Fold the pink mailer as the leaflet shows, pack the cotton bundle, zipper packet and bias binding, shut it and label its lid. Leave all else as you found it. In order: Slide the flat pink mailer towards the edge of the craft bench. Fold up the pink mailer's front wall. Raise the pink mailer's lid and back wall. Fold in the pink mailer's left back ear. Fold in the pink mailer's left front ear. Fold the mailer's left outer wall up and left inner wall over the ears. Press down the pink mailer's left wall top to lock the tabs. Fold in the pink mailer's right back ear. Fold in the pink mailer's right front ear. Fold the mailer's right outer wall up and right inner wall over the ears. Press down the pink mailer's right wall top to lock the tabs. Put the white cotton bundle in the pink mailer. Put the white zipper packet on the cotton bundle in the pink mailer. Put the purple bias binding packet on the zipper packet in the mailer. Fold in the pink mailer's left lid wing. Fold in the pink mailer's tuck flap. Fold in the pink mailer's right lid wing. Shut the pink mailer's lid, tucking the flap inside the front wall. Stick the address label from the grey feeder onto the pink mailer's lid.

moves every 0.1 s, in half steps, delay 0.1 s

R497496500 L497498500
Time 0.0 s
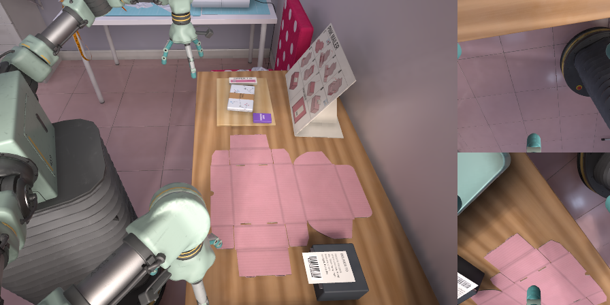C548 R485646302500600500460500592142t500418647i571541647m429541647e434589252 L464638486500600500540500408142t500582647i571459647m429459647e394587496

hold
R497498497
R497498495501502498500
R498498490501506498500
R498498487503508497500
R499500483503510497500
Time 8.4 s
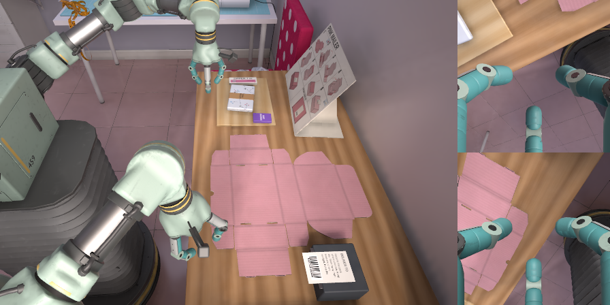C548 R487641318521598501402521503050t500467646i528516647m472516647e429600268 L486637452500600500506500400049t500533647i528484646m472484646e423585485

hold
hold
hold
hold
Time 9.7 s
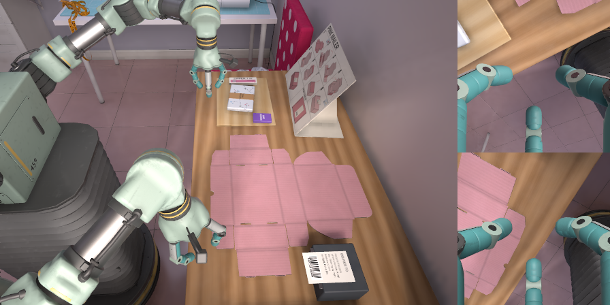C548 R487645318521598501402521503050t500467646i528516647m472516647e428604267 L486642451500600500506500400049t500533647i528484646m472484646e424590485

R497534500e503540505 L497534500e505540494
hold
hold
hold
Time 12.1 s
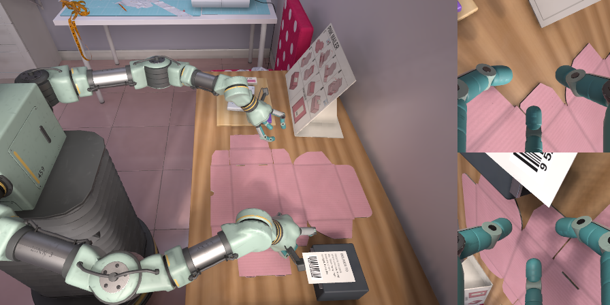C548 R551684341560573532420559515050t500467646i528516647m472516647e448644301 L546682442563577503577437502049t500533647i528484646m472484646e441635466

hold
hold
hold
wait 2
R496512502 L496512499
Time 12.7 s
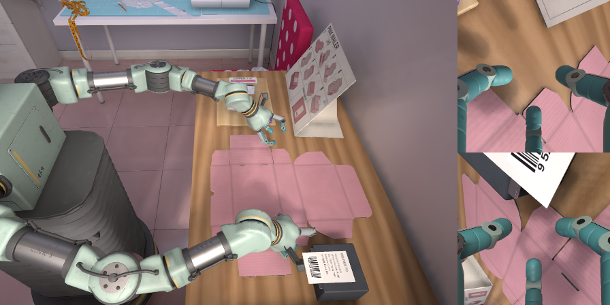C548 R551684341560573531421559515050t500467646i528516647m472516647e448645300 L547686442564577503576436503049t500533647i528484646m472484646e441638464

R495526503 L494526500
R495534503 L494532500
R492526501 L490526499
R466514500497500503500 L467514496499500502500
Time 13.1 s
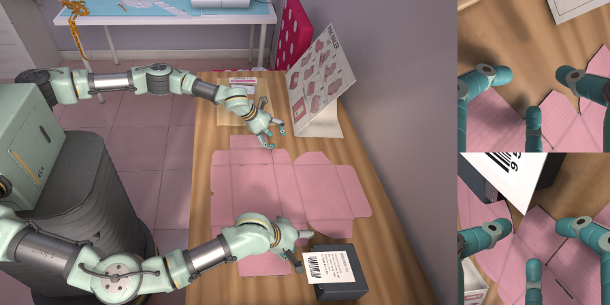C548 R551689342560573531421559515050t500467646i528516647m472516647e448647301 L546691443564577503577436503049t500533647i528484646m472484646e441641464

R438506500496500507500 L438504492498500506500
R420504498495500509500 L421502494499500510500
R420504498497500510500i502505501 L419502494499500510500i501497501m499496501
R424504496495500512500i503506501 L423502495499500510500i501497501m498496501
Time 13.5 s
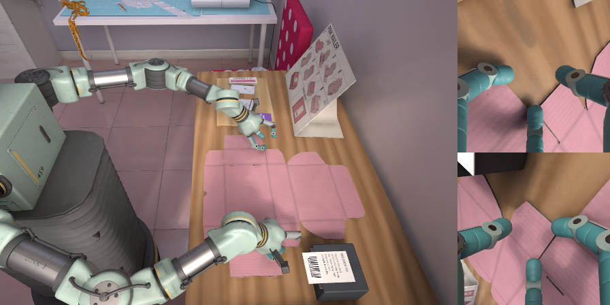C548 R541690341558576529419557514047t500467646i527513646m472516647e444649293 L536692441562579503578438503047t500533647i528485646m473486646e438641472

R427504496495500512500 L426502495499500510500
R426504498495500512500i504507501 L426504495501500511500i501496501m497495501
R424504496495500512500i504508501 L424504496501500511500
R424504496495500512500i505509502 L424504496499500510500m497495502
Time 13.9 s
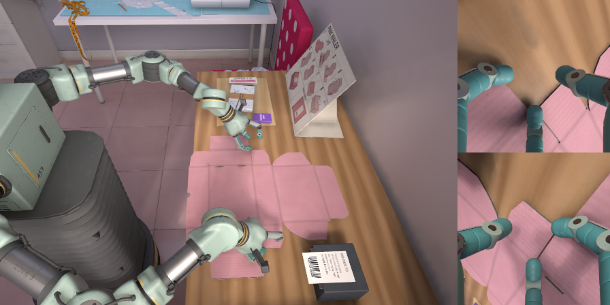C548 R528690341553580527415552512047t500467646i527513645m472516647e440648283 L523692440558582503582442503048t500533647i528485646m473486646e434639481

R426504495495500512500 L426504495498500512500i501495501m497494502
R426504498495500512500i505509502 L426504495498500512500
R429504497495500512500i505508502 L427504496501500511500i502495501
R443504496497500510500 L442506498501502508500i502495501m498494501
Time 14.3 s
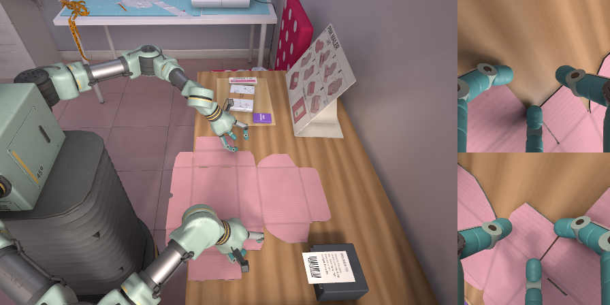C548 R515690340548584524412547511049t500467646i527516646m472516647e436646277 L510692439553585502585447504049t500533647i528485646m472485647e430637488

R460504498498500509500i505508502 L460506498i502495501
Ri506508502 L479506500499500504500
R489504501 L489506501i502495501
Lm497493501
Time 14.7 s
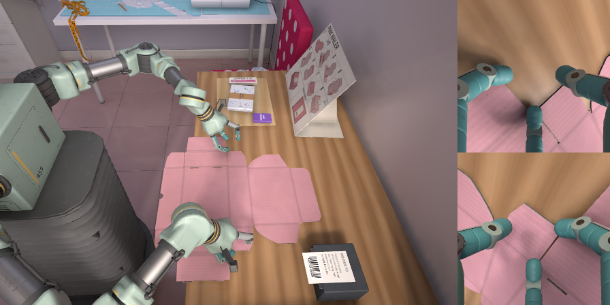C548 R509690339545586523411544510049t500467646i527516646m472516647e435645274 L504692439551586501586449503049t500533647i528484646m472485647e427636491

R494504500 Li502494501
Ri506509502
R496500502i507509502 L494502500
R496478502 L496480499i503494501
R495456509500500503500 L492456494500504503500m498493500
R484446534492498512500i505506502 L475442477503522503500i502498501
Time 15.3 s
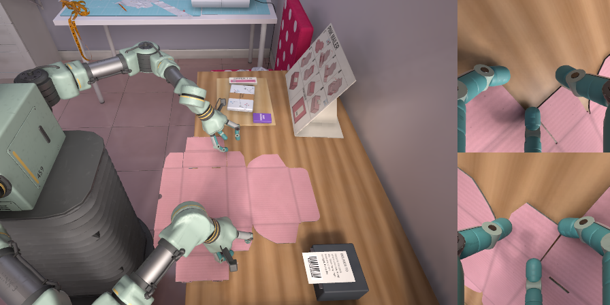C548 R508689339544587523410543510053t500467646i531521648m472516647e435644274 L504690439550587502586450504054t500533647i529480647m470480647e427636491

R470454564486496522500i498497500 L451446459504542501500i499503499m501503499
R457476592477494536500i495493499 L427466446504562501500i498504499m502505499
R451494605474492543500i495493498 L417482440506574500500i498504499m502505500
R448504611473492548500 L412492436505580497500m501503500
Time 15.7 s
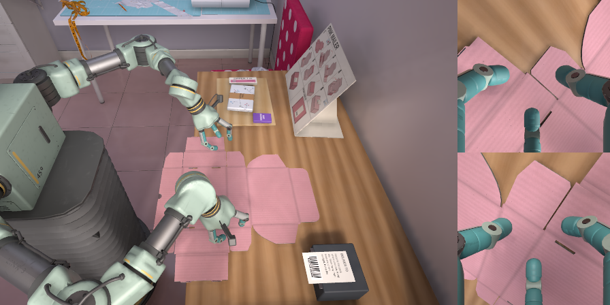C548 R502683351529594515404529504052t500467646i531520648m472516647e442635283 L494682430548587490584451478052t500533647i529482647m470481646e426630493

R451512605474492546500 L411494435505582491500
R459532586480494536500i499499500 L409492434503582487500
R473550563489496522500 L408492433501582483500
R484552534497498510500 L409492431500580479500
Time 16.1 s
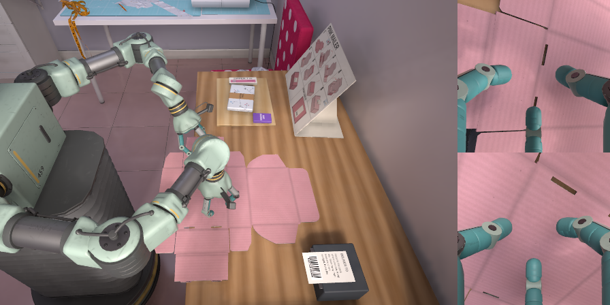C548 R493687369503600501400503497050t500467646i529517647m472516647e451628308 L478681418543585469558448438051t500533647i529483647m471483647e421631498

R494538513 L409494431498578475500
R499528502500500500500 L411492432497576469500
R498522499 L411494432496574465500
R498524499 L412496434494572461500
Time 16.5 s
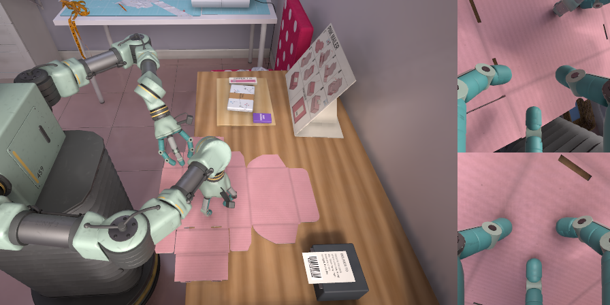C548 R492693372500600500400500497050t500467646i529517646m472517646e452632314 L461680405536578448511441420051t500533647i529483647m471483647e418634501

L419504434492568459500
L436528433495550469500
L456548434494530482500e526550467
Rt500504499i494497499m505497499 L476542454498514493500
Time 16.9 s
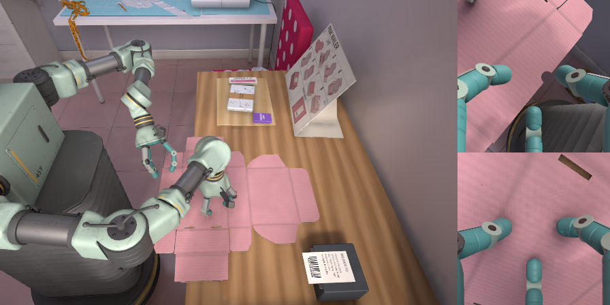C548 R492693372500600500400500497050t500467646i529517646m472517646e452633315 L447682392530568433467441426051t500533647i529483647m471483647e418639501

Rt500508498i489494497m510494497 L490520478
Rt500511497i486492496m514491496 L498502496500500500500
Rt500511497i485491496m513491496
Rt500506499i493496498m505496498
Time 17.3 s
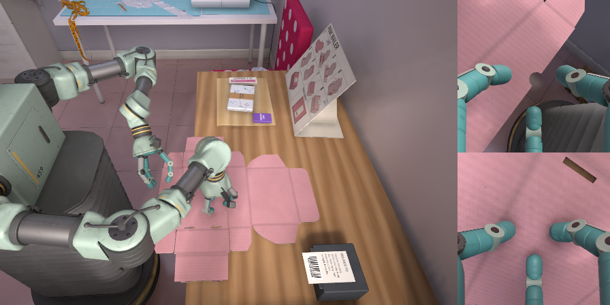C548 R493694372502600500400502497032t500472644i520512643m482511643e452633315 L445686388529567431464441428051t500533647i529483647m471483647e421644498

Rt500493503i511506504m488507504 L498498499
Rt500491504
Rt500491504
Rt500492504i511506504m489507504 L501500496
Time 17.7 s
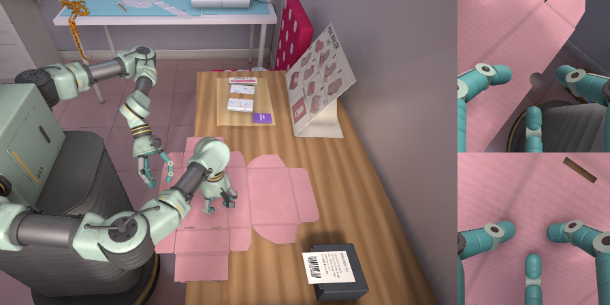C548 R493693372502600500400502497036t500470645i521512644m479512644e452633314 L445686388529567431464441428051t500533647i529483647m471483647e421644498

Rt500492503i510506503m490506503
Rt500492503i511507503m490507503
Rt500491503i511507503m489507503
Ri511507503
Rt500490503i511507503m490506503
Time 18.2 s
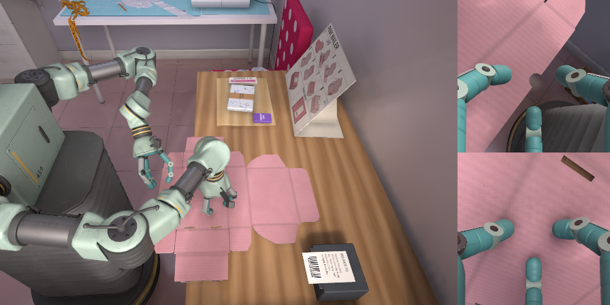C548 R493693372502600500400502497045t500469646i527515645m473515645e452633314 L445687387529567431464441428051t500533647i529483647m471483647e421644497

Ri510507503m490506503 L502518501
Rt500489502m490506503 L508556506
Ri510507503m490506503 L518566507
Rt500489502 L527538505
Ri509507504 L533496502
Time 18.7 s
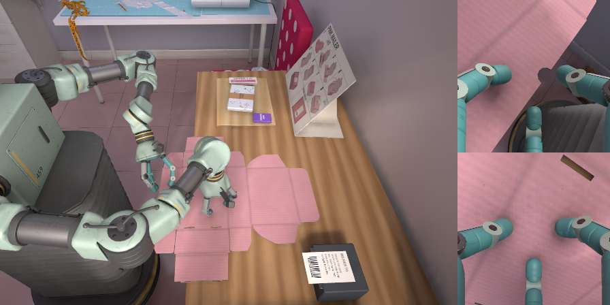C548 R493693372501600500400501497049t500467646i528516646m472516646e452633315 L447694388529567432464441428051t500533647i529484646m471483647e419649498

Rm489506503 L531472500
Rt500495502i509507504 L525456498i501496501
Rt500497501m489506503 L518444497500498500500i501499500
L517440499500494500500m502501500e511454496
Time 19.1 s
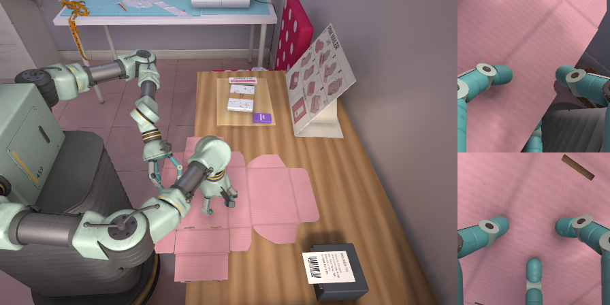C548 R493693373501600500400501497052t500464647i529516646m472517646e452633315 L452692389529567431464441428051t500533647i528484646m470483647e420646497

Rt500498500m490505503 L524438499501490498500
L534442500501488498500m508503498
Rt500499500 L544448501501488498500m510504498
L554458501500488500500m513505497
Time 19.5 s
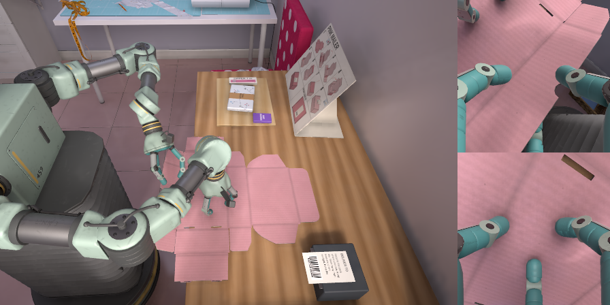C548 R493693373500600500400500497052t500464647i528516647m471517646e452633315 L456682389532567433468442426056t500533647i529483646m463480648e422639497

Rt500500501i510508503 L561468502498486499500m515505497
Rt500501500 L564482502498486499500m516504496
L565496500500486497500m516504496
Rt500501500 L565508500501486498500m515504496
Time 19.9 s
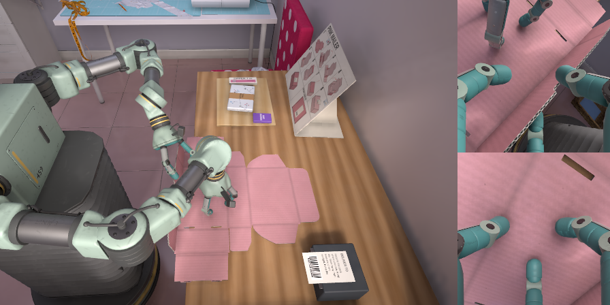C548 R493693373500600500400500497052t500465647i528516647m471517647e452633315 L466676390537567436474441423053t500533647i529483646m466483647e424636495

Rt500502499m490504503 L562518500501486498500m515503497
L548522502500490497500m513501498
L528516500500494497500m509498499
Rt500501500 L500500500500500497500m505496500
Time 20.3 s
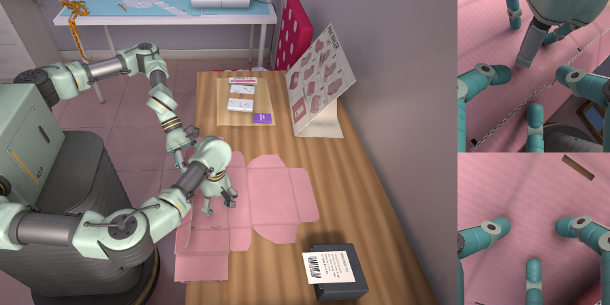C548 R493693373500600500400500497051t500466647i528516647m471517647e452633315 L477679390542567439480441421045t500533647i529483646m477488644e427638491

L474482496501506498500m503494501
L453476497501510498500m501493501
L437478497500514500500m498493502e487482515
Ri510508503 L432492497500514500500m495494502e486488517
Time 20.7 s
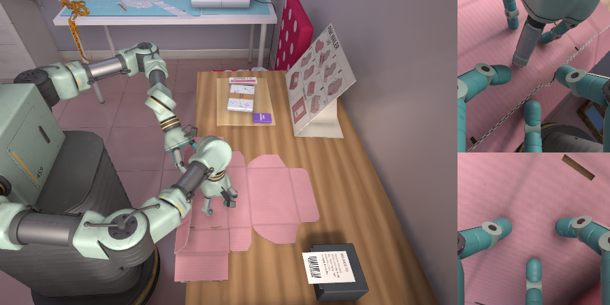C548 R493693373500600500400500496050t500467647i529516647m471517647e452633315 L474677390541567438478442422044t500533647i529483646m481487644e426637493

Rm490504503 L431506494500516500500m494495502
Ri510509503 L444514495500512500500m494496502
L469508497m495497501
Lm496502500
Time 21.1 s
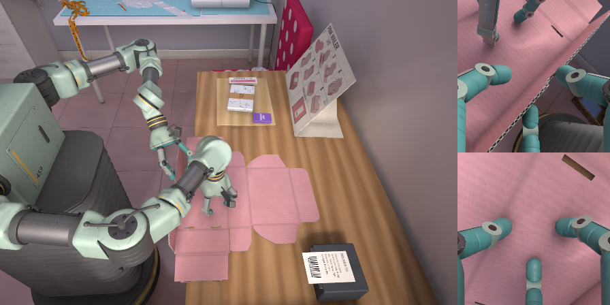C548 R493693373500600500400500496050t500467647i529516647m471517647e452633315 L462677389536567435471442424049t500533647i529483646m476481646e423636496

hold
hold
Rm490503503 Lm500502500
Lm500501500
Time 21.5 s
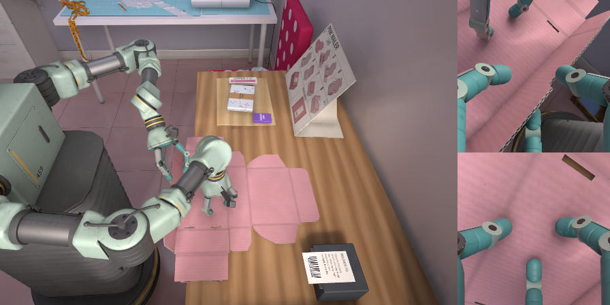C548 R493693373500600500400500496050t500467647i529516647m471517647e452632315 L460678389535567434470441425051t500533647i529483646m471483647e423636496

L493478505
L480444520499502502500
L481430547492490504500
L497448581478470510500
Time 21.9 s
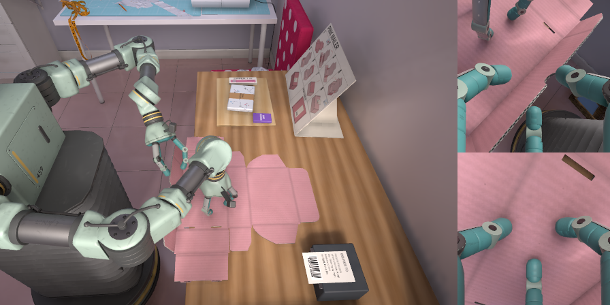C548 R493693373500600500400500496050t500467647i529516647m471517647e452632315 L458672392535566434470441425051t500533647i529483646m471483647e422634498

L513476605466454516500
Rm490503502 L524492620459450518500
R490516497 L529496624456452518500e375528577
R484502497 L529496624453454518500
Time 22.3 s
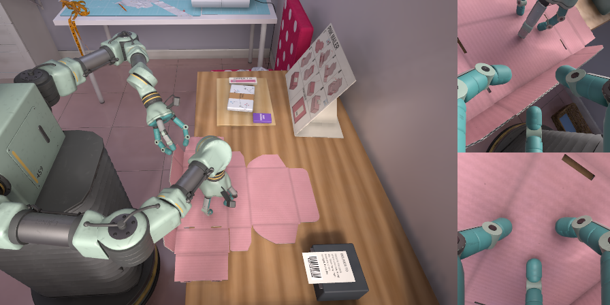C548 R493693373500600500400500496050t500467647i529516647m472517647e452633315 L461667411547556432496424435051t500533647i529483646m471483647e405637512

R467492498i510510503 L542498609457460516500
R449488501 L561502583467470511500
R434488504i504505501m499501501 L584510553479480506500
R427488506i495496499m507498499 L606514527490490502500
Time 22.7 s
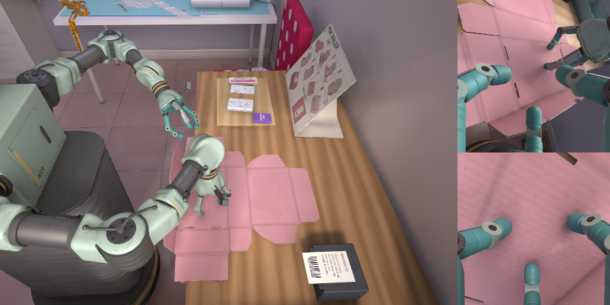C548 R486692373500600500400500496064t500467647i538525650m462519649e452632313 L470667430559544432517411458051t500533647i529483646m471483647e386640521

R427494506i492492497m509497498 L619518511
R435502505i492492497 L625520504
R453512503i495495498 L625520504
R473518501 L624520505
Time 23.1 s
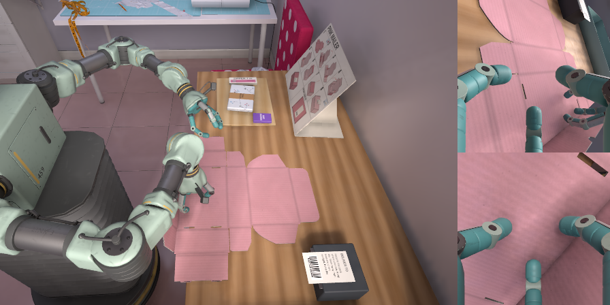C548 R474691374500600500400500497052t500467647i531518647m470517647e451633308 L493671433560542432519410461051t500533647i529483646m471483647e398643515

R486518498501500490500 L624518505
R490512497500500469500 L624520505
R490512497501500462500i499500500 L618522503
R493512496 L606530498
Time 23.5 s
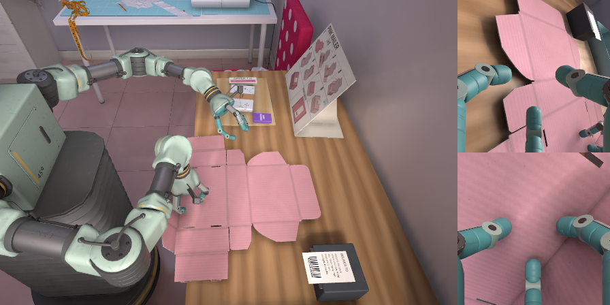C548 R472693375512599500401512497051t500467647i530516646m471516646e450634306 L516675435560542432519410461051t500533647i529483646m471483647e413649504

Ri498500501m501501501 L586542491
L563554485
Rm501502501 L545550478
L537528468
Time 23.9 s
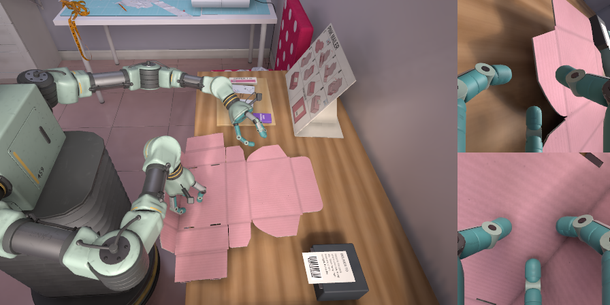C548 R471693375519598501402519497051t500467647i530516647m471516647e450634305 L531683434560542432519410461051t500533647i529483646m471483647e426654489

Ri497501500 L536510460
R500510497500500500500 L535500456
L533500455
L535498456
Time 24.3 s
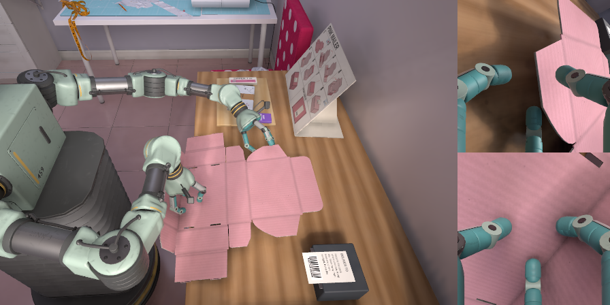C548 R471693375519598501402519497051t500467647i530516647m471516647e450634305 L538686427560542432518410460051t500533647i529483646m471483647e432656478

Rm501502500 L528498464
Ri496501500
Rm502503500
hold
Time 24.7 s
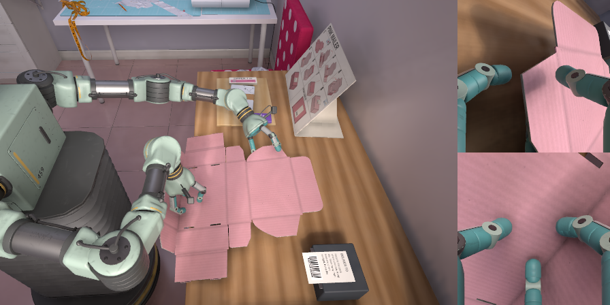C548 R471693375519598501402519497050t500467647i529517646m471516646e450634305 L543686421560542432519410460051t500533647i529483646m471483647e437655468

R498510499 L497496500
hold
hold
R501510498500500516500
R504510498498500530500
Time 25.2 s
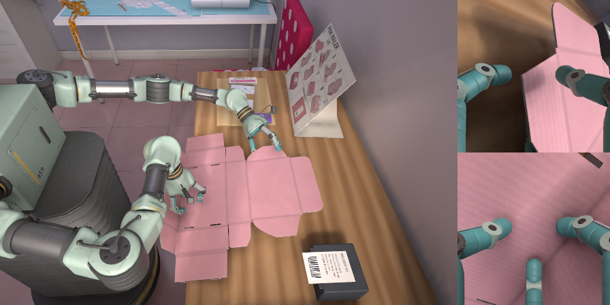C548 R471693375519598501402519497050t500467647i529517646m472517646e450634305 L543686421560542432519410460051t500533647i529483646m471483647e437655468

R506512500498500533500
R503514500499500526500m501501501 L496492499501502498500
R498520499 L488466495509510489500
R497524497m500500501 L481438492518520479500
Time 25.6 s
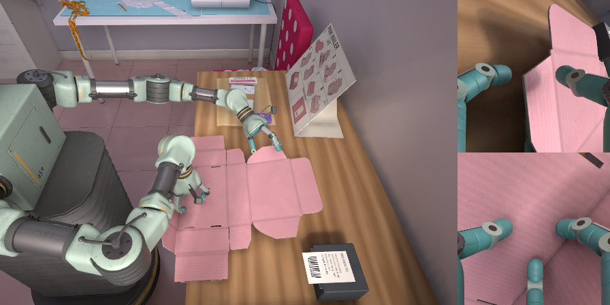C548 R472693375504600500400504497049t500468646i527517647m472518646e451634307 L543686421560542432518410460051t500533647i529483646m471482647e437655468

Ri499499501 L471422491525528471500
Rt500498501m500498500 L465422489526530469500m500502500
Ri500498500 L459428489526532469500m500503500
Rt500497502i501498500m499497500 L452434488524532468500
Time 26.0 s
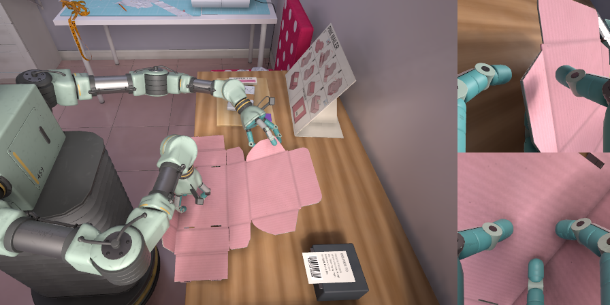C548 R472693375503600501400503497048t500469645i526518647m472519647e451634307 L539674420557542429497415447051t500533647i529483646m471482647e436650474

L448438487526532467500m501504500
Rt500497503i502497500 L445442488524532465500
Rt500497503m499498500 L442448488523534467500
Rt500496503 L441456489521534466500m500505499
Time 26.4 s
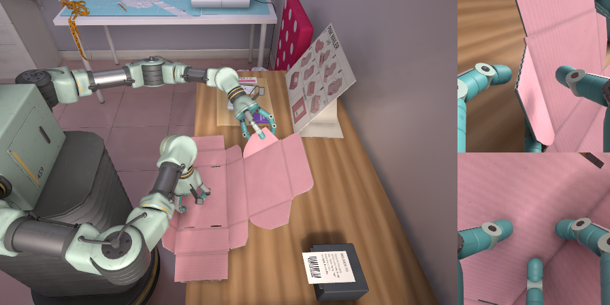C548 R472693375503600500400503497048t500468645i527517647m472517647e451634307 L530663418552542425468429438051t500533647i529483646m472482647e432645482

Ri503498500m498498500 L439462488521536466500
L438468490520536464500
Rm498498500 L435472490518536466500m501505499e482488527
Ri503499501e501524508 L432478490518534466500
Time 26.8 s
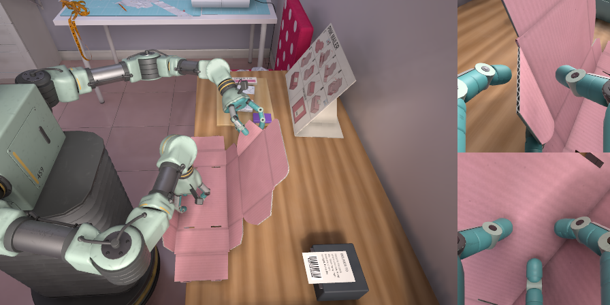C548 R472693375503600500400503498048t500468646i527516646m472517646e451634307 L519656416544542421439449439051t500533647i529483646m470482647e428643488

Rt500496502 L431482492517534465500m502505499
Ri504500501m498498501 L430488493517536462500m503505499
L429494495515536463500m503505499
L429496495515536463500
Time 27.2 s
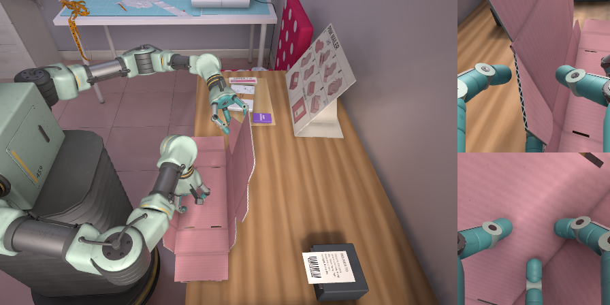C548 R472693375503600500400503497048t500467647i527515646m472516646e451635307 L506653415536542417418472451051t500533647i529483646m470483647e423642495

Rt500496502i505501502m497498501 L429500495514534462500m503505499
L433506496513534463500
L454506498508522475500
Rm497499502 L483500499504510493500m503503499
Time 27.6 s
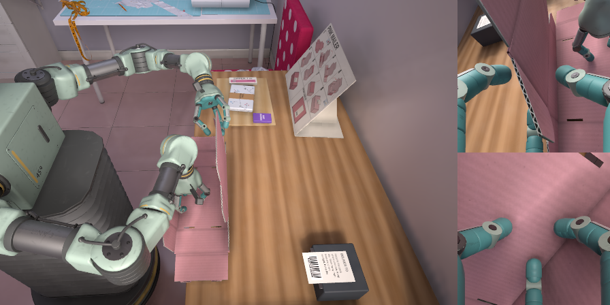C548 R472693375502600500400502497048t500467647i527515646m472516646e451635307 L493653414528542414405499469050t500533647i529483646m471485647e418644500

Ri506502502m497499502 L520496498497490513500
Rt500496501 L549492497491476529500m503502499
Ri506503502 L567494499486468538500
Rm496499502 L571496500485466540500m502501499
